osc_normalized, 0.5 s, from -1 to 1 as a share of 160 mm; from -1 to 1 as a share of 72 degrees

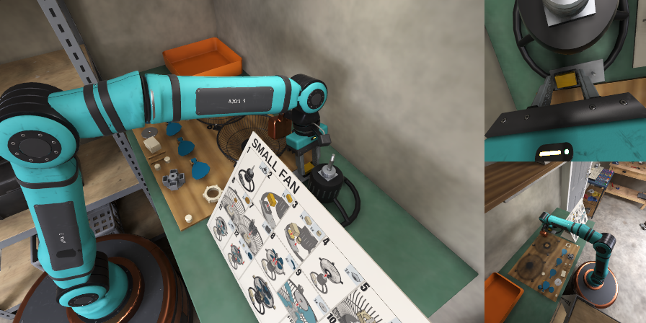R 787 -177 45, 1 -26 -97, -100 -4 0, 47. Base. Camera 385 -523 637, 31 59 -74, 86 -51 -5

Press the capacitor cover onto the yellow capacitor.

[-0.197, 0.204, 0.244, 0.009, -0.006, -0.099, 0.15, 0.000, 0.000, 0.000]
